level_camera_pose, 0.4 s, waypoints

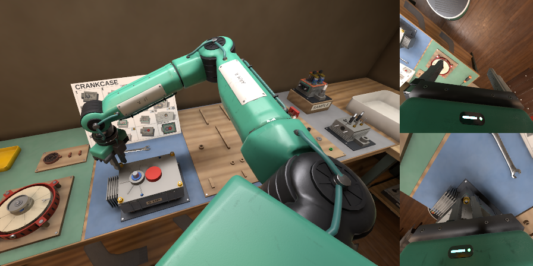R -282 498 383, 1 100 0, 33 0 94, 22. L -516 170 -50, 0 100 0, -66 0 -75, 110. Base. Head -49 42. Camera 598, 0 68 74, 100 0 0
R430624346501600500533500594022 L371542238500600500434500425110 B500500500 E500500

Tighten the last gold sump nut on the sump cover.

R430624346501600500447501585022 E501500
